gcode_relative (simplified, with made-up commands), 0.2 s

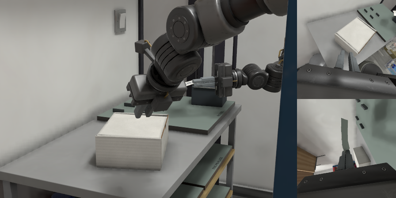R 419 -278 140, 98 19 -7, -6 -2 -100, 0. L 590 203 174, 30 -65 -70, -91 -42 0, 14. Base. Camera 573 1090 424, 1 -97 -24, -100 -1 0

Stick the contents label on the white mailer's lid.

T1 G91 G1 X17.2 Y28.7 Z-1.5 A0.0 B-0.4 C7.6 S0.3
